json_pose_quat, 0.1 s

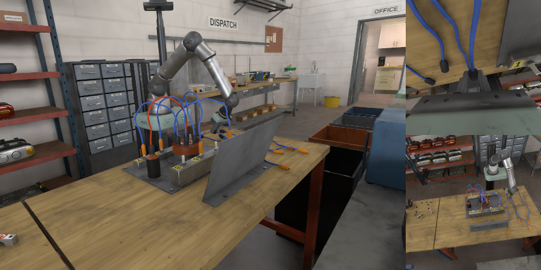R 388 118 67, -56 -3 -83, -9 -99 10, 21. Base. Camera 1258 -888 444, -66 69 -29, 73 68 -5
{"arm": {"position": [0.388, 0.118, 0.067], "rotation": [0.034, 0.954, -0.060, -0.291], "gripper": 0.021}, "base": [0.000, 0.000, 0.000]}

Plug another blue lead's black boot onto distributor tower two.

{"arm": {"position": [0.368, 0.155, 0.092], "rotation": [0.053, 0.958, -0.122, -0.254], "gripper": 0.000}}
